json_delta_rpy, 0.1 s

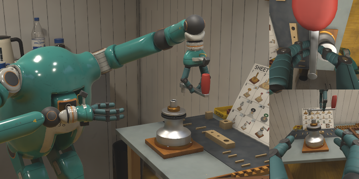R 456 -1 189, 38 93 -1, 93 -38 1, 95, tips 0 -57 146, 12 56 146, -12 55 146. L 624 242 250, 2 4 -100, -35 -94 -4, 13, tips 0 15 144, 12 -15 146, -12 -15 146. Base. Camera 1582 -924 659, -72 65 -26, 67 74 -2

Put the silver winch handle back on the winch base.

{"right": {"grip": 0.76}, "left": {"position": {"x": 1.3, "y": -17.6, "z": -1.0}, "grip": 0.00}}
